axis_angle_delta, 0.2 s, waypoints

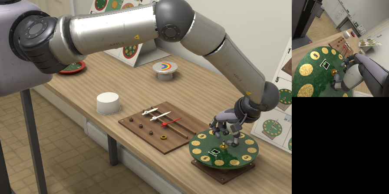R 428 -358 72, 0 4 -100, 0 100 4, 15, tips 14 20 91, 14 59 91, 5 36 62, -8 34 55. Base. Camera -325 -1058 747, 52 72 -47, 80 -60 -4

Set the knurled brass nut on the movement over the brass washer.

position: -0.4 1.8 1.7; rotation: 0.01 0.00 1.00 5.5; gripper: 1.5; thumb: 0.0 0.0 0.0; index: 0.0 0.0 0.0; middle: 0.0 0.0 0.0; ring: 0.0 0.0 0.0
base: 0.0 0.0 0.0
